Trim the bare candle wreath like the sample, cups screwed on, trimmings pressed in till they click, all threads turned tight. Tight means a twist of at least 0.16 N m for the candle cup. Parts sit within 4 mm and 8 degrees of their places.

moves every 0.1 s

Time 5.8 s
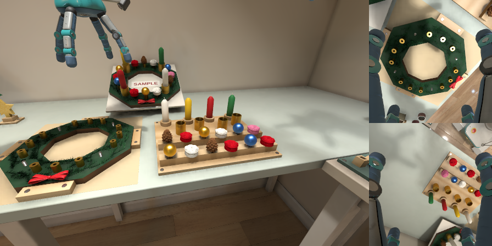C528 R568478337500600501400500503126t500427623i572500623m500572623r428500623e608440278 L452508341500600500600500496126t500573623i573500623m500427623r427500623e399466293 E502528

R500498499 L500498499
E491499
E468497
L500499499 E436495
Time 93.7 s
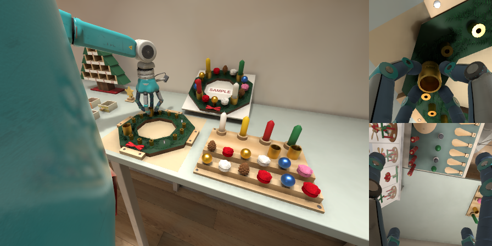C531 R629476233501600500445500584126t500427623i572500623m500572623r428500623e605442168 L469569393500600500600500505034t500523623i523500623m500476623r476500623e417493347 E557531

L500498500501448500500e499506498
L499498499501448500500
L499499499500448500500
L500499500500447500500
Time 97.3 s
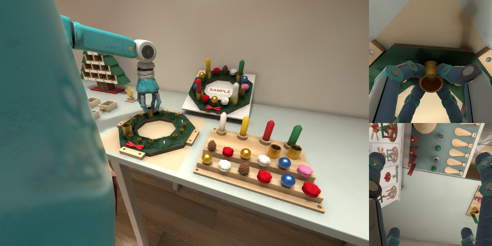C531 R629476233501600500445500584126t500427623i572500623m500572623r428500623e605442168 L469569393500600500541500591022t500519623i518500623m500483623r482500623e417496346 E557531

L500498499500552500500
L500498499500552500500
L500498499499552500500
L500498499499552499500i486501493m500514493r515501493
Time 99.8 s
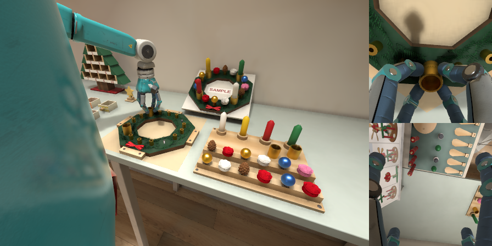C531 R629476233501600500445500584126t500427623i572500623m500572623r428500623e605442168 L469568393500600500469500405027t500521623i520500623m500480624r479500624e418489348 E557531

L500499500500454500500t500503500
L499499499501449500500i503500500m500497500r497500500
L499498500501449500500m500498499r499500499e499506498
L499498500500449500500
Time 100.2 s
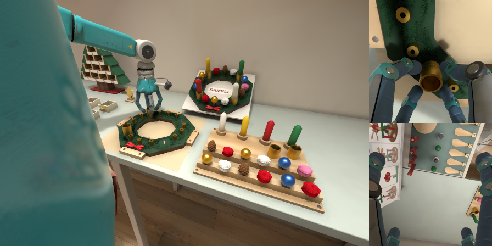C531 R629476233501600500445500584126t500427623i572500623m500572623r428500623e605442168 L469568393500600500548500412034t500524623i524500623m500477623r476500624e418491347 E557531

L500499499500449500500
L500500499501449500500
L500499500501449500500
L499498500501449500500
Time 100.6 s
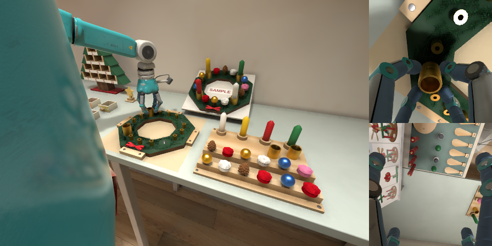C531 R629476233501600500445500584126t500427623i572500623m500572623r428500623e605442168 L469569393500600500596500471034t500524623i524500623m500476623r476500623e418492347 E557531

L499498500501448500500
L499499499500448500500
L500499499500449500500e500508498
L500499500500449500500
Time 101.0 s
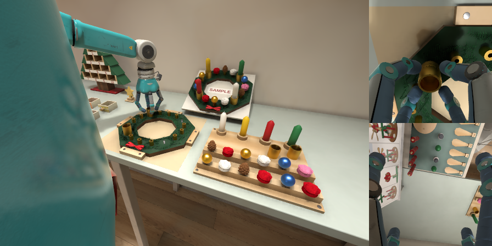C531 R630476233501600500445500584126t500427623i572500623m500572623r428500623e605442168 L469569393500600500589500546035t500524623i524500623m500476623r476500623e417494346 E557531

L499499500501449500500
L499498500501448500500
L500499499500449500500
L500499499500449500500
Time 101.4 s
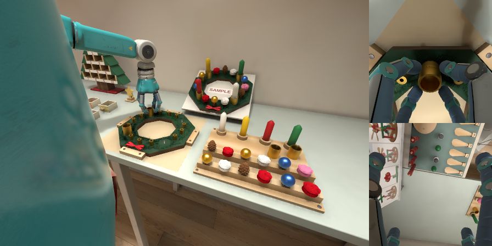C531 R629476233501600500445500584126t500427623i572500623m500572623r428500623e605442168 L469569393500600500531500595035t500524623i524500623m500476623r476500623e417496346 E557531

L500499499501449500500e499508497
L499499499501448500500
L499499500500448500500
L500499500500449500500
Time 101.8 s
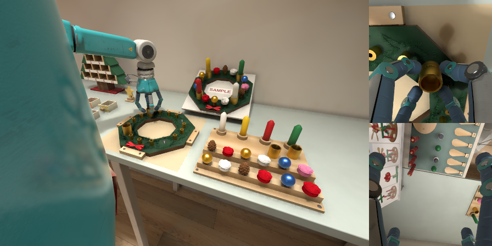C531 R629476233501600500445500584126t500427623i572500623m500572623r428500623e605442168 L469568393500600500455500589035t500524623i524500623m500476623r476500623e417498345 E557531

L500499500500449500500
L499499499500449500500
L499498499501448500500e500510496
L500498499501448500500
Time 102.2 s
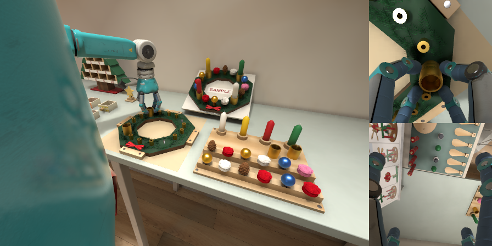C531 R629476233501600500445500584126t500427623i572500623m500572623r428500623e605442168 L469568393500600500405500532035t500524623i524500623m500476623r476500623e417501343 E557531

L500499500500452500500
L499499500500470500500
hold
hold
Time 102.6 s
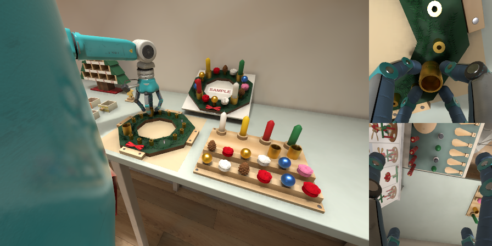C531 R629476233501600500445500584126t500427623i572500623m500572623r428500623e605442168 L469568393500600500400500496035t500524623i524500623m500476623r476500623e417504343 E557531

hold
L500499500500501500500t500494500i495500500m500504500r505500500
L500499500500503500500
L500499500500506500500t500494500i494500500m500504500r505500500
L500499499500510500500t500499500i494500500m500504501r505500500
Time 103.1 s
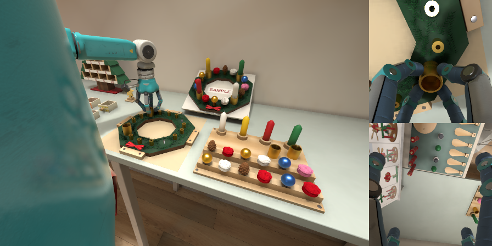C531 R629476233501600500445500584126t500427623i572500623m500572623r428500623e605442168 L469569393500600500400500501027t500519624i520500624m500480623r480500623e417503343 E557531

L500499499500514500500t500500499i496500500m500504500r505500500
L500499500500520500500i500500499m500505500r501500499
L499499500500532500500t500495498i494500497m500504498r505500497
L499499500500543500500t500490496i487500494m500510495r512500494
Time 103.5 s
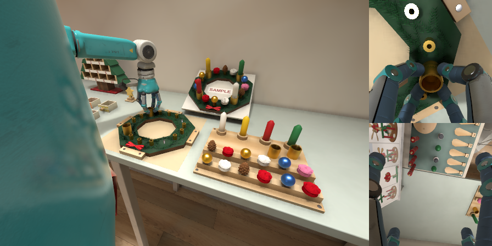C531 R630476233501600500445500584126t500427623i572500623m500572623r428500623e605442168 L469569393500600500406500534025t500520623i519500624m500482624r481500624e417502343 E557531

L499499500500548500500t500486494i480500490m500516491r519500491
L500498500499550500500t500486493i479500489m500518490r520500490
L500498500499550500500t500490496i485500493m500513494r514500494e500496501
L500498500500550500500
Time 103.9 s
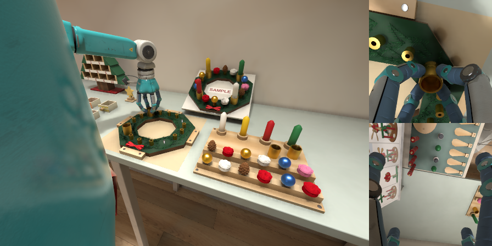C531 R628477233501600500445500583126t500427623i572500623m500572623r428500623e604443167 L467570392500600500453500588022t500518623i517500623m500483623r482500623e415500343 E557531

L499498499500549500500
L500498499500550500500
L500498499500550500500
L500498499499549500500
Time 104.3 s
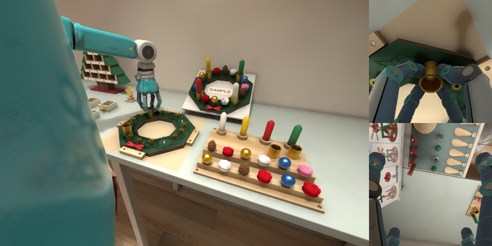C531 R628477233501600500445500583126t500427623i572500623m500572623r428500623e604443167 L467570392500600500516500599023t500518623i518500623m500482623r482500623e415497344 E557531

L500498499499549500500
L500498500499550499500i484500492r515500493
L500498499500550499500i485500493r514500494e500498501
L500498499500550500500t500489495i483500492m500515493r516500493
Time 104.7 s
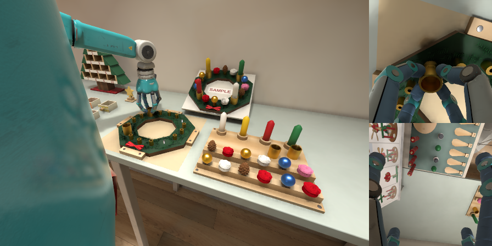C531 R628477233501600500445500583126t500427623i572500623m500572623r428500623e604443167 L467570392500600500584500554022t500518623i518500623m500482623r482500623e415495345 E557531

L500498499500550500500t500490495i484500492m500514493r515500493
L500498499500548500500t500489495i482500491m500516492r516500492
L500498499500539500500t500490495i484500492m500514493r515500493
L500498499499529500500
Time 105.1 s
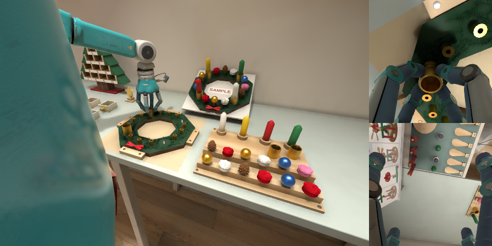C531 R628477233501600500445500583126t500427623i572500623m500572623r428500623e604443167 L467570392500600500599500488022t500518623i518500623m500482623r482500623e415493345 E557531

L500498499499525500500t500489495i482500491m500516492r516500492
L500498499500525500500t500488494i480500490m500518491r518500491
L499498499500525500500t500487494i480500489m500518490r519500490
L499498499500524500500
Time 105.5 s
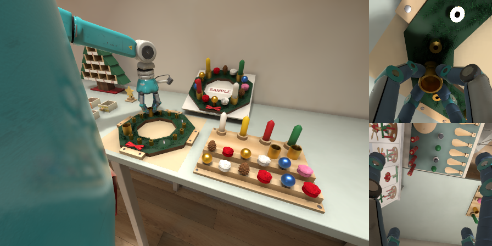C531 R628477233501600500445500583126t500427623i572500623m500572623r428500623e604443167 L467570392500600500588500452022t500518623i517500623m500482623r482500623e416492346 E557531

L500498499500524500500i480500490
L500498499500525500500t500491496i486500494m501513494r514500494e501503500
L499498499500525500500t500490496i485500493m501514493r515500493
L499498499500523500500t500489495i482500491m501516492r517500492
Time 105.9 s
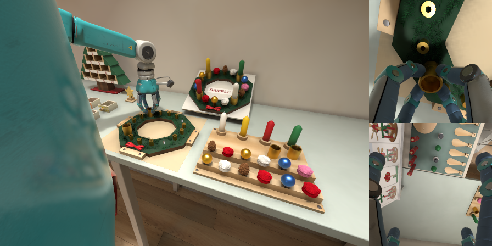C531 R628477233501600500445500583126t500427623i572500623m500572623r428500623e604443167 L467570392500600500564500424023t500518623i518500624m500482623r482500623e416492346 E557531

L499498499500518500500t500487494i480500490m501518491r519500491
L499498499500512500500i480500489m501518490r519500490
L499498499500509500500m501518490
L499498499500508500500r520500489
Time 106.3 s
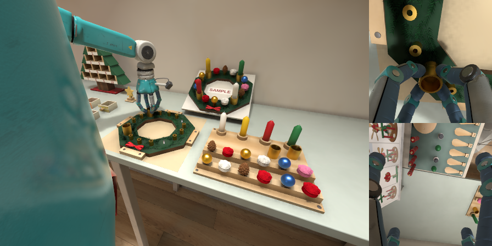C531 R629476233501600500445500584126t500427623i572500623m500572623r428500623e605442168 L469569393500600500547500412022t500518623i517500623m500482623r482500623e418491347 E557531

L499498499500508500500
L500498499500509500500
L500498499500509500500
L499498499500508500500
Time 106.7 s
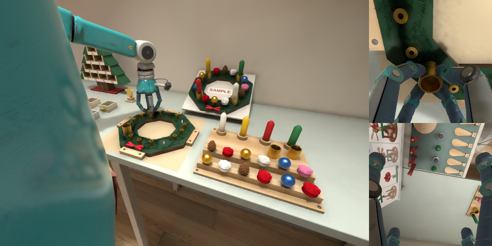C531 R629476233501600500445500584126t500427623i572500623m500572623r428500623e605442168 L469569393500600500537500407022t500517623i517500623m500482623r482500623e418491347 E557531

L499498499500508500500
L499498499500509500500
L499498499500498500500
hold
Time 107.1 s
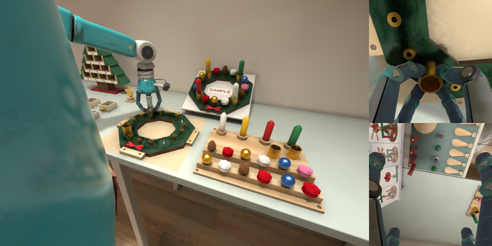C531 R629476233501600500445500584126t500427623i572500623m500572623r428500623e605442167 L469569393501600500531500405022t500517623i517500623m500482623r482500623e418490347 E557531

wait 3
Lt500492496i487500494m501512494r512500494
L500497499t500498499i497500499m500503499r503500499
Lt500501500i501500500m500499500r499500500
L500496500t500502500i502500500m500498500r498500500
L500491500t500503500i503500500m500497500r497500500
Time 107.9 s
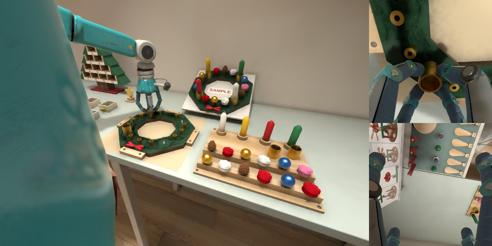C531 R628477233501600500445500583126t500427623i572500623m500572623r428500623e604443167 L467569392500600500533500405026t500519623i519500624m500480623r480500624e416491346 E557531

L501486499500499500500t500505500i506500500m500496500r495500500
L504484493500495500500t500505500m500496500
L510483486500491500500
L519485477500485500500
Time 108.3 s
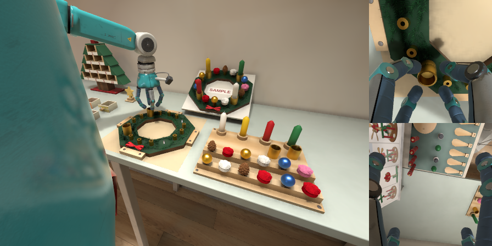C531 R629476233501600500445500584126t500427623i572500623m500572623r428500623e605442168 L471562390500600500539500408035t500524623i525500624m500476623r476500624e416486348 E557531

L528488469500481500500
L536491463500479500500
L540493461500478500500i500500499
L543495460500478500500
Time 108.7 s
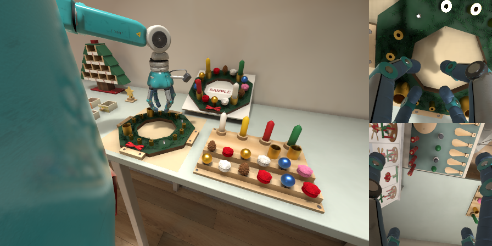C531 R629476233501600500445500584126t500427623i572500623m500572623r428500623e605442168 L486559375500600500565500424036t500525623i525500624m500475623r475500624e420488349 E557531

L545496461500478500500
L547497464500478500500e533531504
L548498466500479500500e538533502
L549499467500478499500
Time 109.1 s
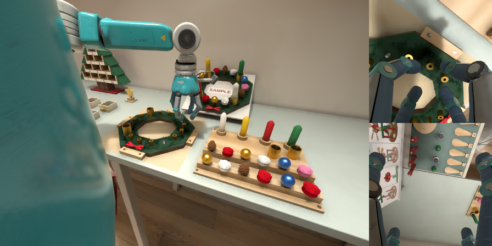C531 R629476233501600500445500584126t500427623i572500623m500572623r428500623e605442168 L506558358500600500586500448036t500525623i525500623m500475623r475500624e434500351 E557531

L550499469500478499500
L551499471500479500500
L552500473500479500500
L553502475500478500500
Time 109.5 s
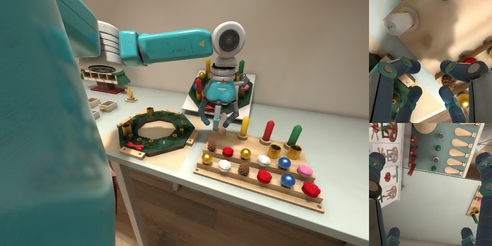C531 R630476233501600500445500584126t500427623i572500623m500572623r428500623e605442168 L529558345500600500598500478036t500525623i525500623m500475623r475500624e457511349 E557531

L553503478500478500500
L554503480500478500500e555512480
L553503482501479500500
L545503485501479500500
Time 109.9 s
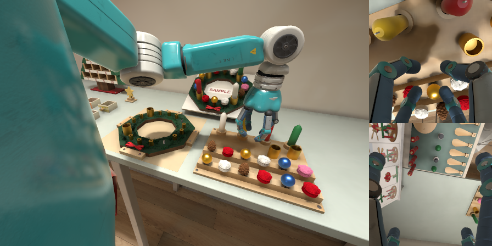C531 R630476233501600500445500584126t500427623i572500623m500572623r428500623e605442168 L553560336499600500599501511036t500525623i525500623m500475623r475500624e481515340 E557531

L536504489501479499500
L527504493500482499500
L518502495500487499500
L509500497500493499500
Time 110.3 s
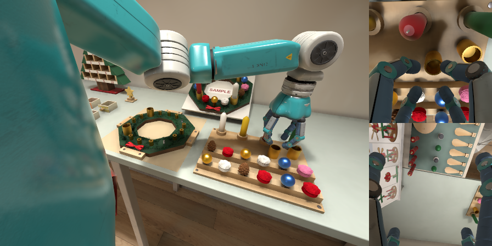C531 R630476233501600500445500584126t500427623i572500623m500572623r428500623e605442168 L566562332499600500593501537036t500525623i525500623m500475623r475500624e493515334 E557531

hold
hold
hold
hold
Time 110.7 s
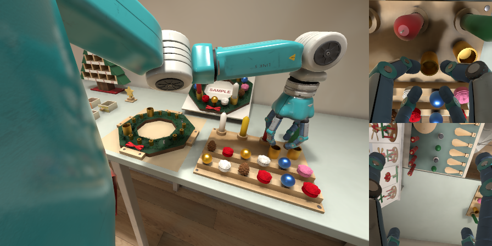C531 R630476233501600500445500584126t500427623i572500623m500572623r428500623e605442168 L567562332500600500592500539036t500525623i525500623m500475623r475500624e494515333 E557531

hold
L499499500
L499499501
hold
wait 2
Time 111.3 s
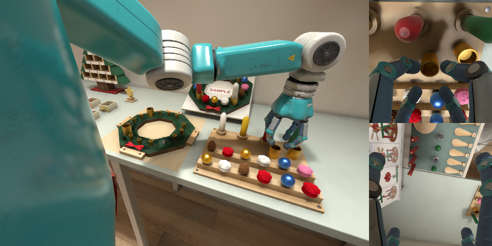C531 R629476233501600500445500584126t500427623i572500623m500572623r428500623e605442168 L566562333500600500592500539036t500525623i525500623m500475623r475500624e494515333 E557531

L499510499
L498520499
L498518500
L500510500
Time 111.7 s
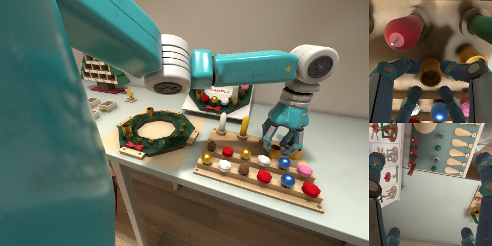C531 R629476233501600500445500584126t500427623i572500623m500572623r428500623e605442168 L566568333500600500592500539036t500525623i525500623m500475623r475500624e493517332 E557531

L500505499
L499501499
hold
hold
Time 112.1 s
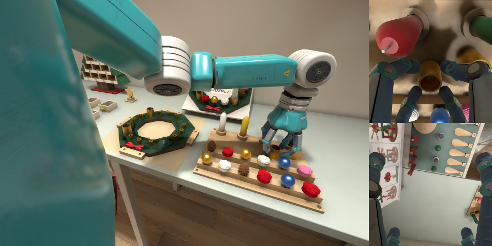C531 R629476233501600500445500584126t500427623i572500623m500572623r428500623e605442168 L566570333500600500592500539036t500525623i525500623m500475623r475500624e493517332 E557531

L499498500501498500500t500495500i496500500m500505500r505500500
L499498499501497500500t500494500r506500500
L500499499500497500500t500494500i495500500m500505500r506500500
L500499499499497500500t500494500i495500501m500506500r506500500
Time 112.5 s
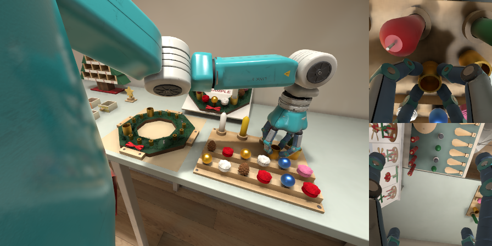C531 R629476233501600500445500584126t500427623i572500623m500572623r428500623e605442168 L566570333500600500590500543026t500519624i521500623m500480624r481500624e494517332 E557531

L499498500500497500500t500494500i495500500m500503500r506500500
L499497500500498500500t500498499i499500499m500502499r502500499
L499494500500499500500t500494496i492500496m500510495r509500495
L499488500500498500500t500489494i485500493m500517492r516500492
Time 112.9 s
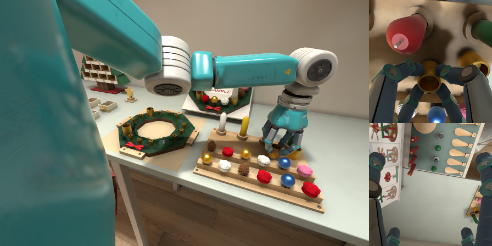C531 R630476233501600500445500584126t500427623i572500623m500572623r428500623e605442168 L566569333500600500589500545023t500517623i520500623m500481623r483500623e494517332 E557531

L495481500500492500500t500486493i481500491m500520490r519500490
L488477501500483500500
L476478504501473500500e479498515
L465480508501465500500e468494523
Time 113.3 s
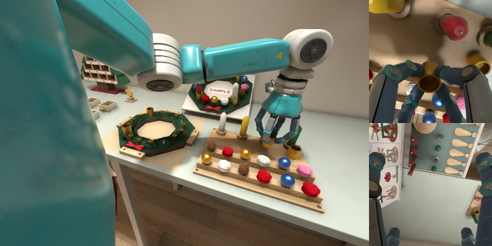C531 R629476233500600500445500584126t500427623i572500623m500572623r428500623e605442168 L559560334500600501571500571022t500517623i519500623m500481623r483500623e489516336 E557531

L455484512500462500500t500491496i488500495m500514494r513500494e458491526
L449487515500461500500t500490495i486500493m500516492r515500492e452489525
L448489519500461500500t500489494i484500492m500517491r517500491e450488522
L450492523499461500500t500487493i482500491m500519490r518500490e450486518
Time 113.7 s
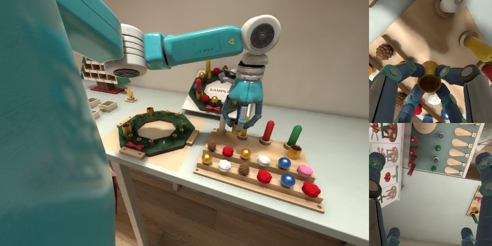C531 R630476233500600500445500584126t500427623i572500623m500572623r428500623e605442168 L538555342500600500520500598022t500517623i519500623m500481623r483500623e468512347 E557531

L452494527499461500500t500489495i485500493m500516492r515500492
L454495530500461501500t500491496i488500494m500514494r513500494
L456496534500461501500
L458497537500462500500
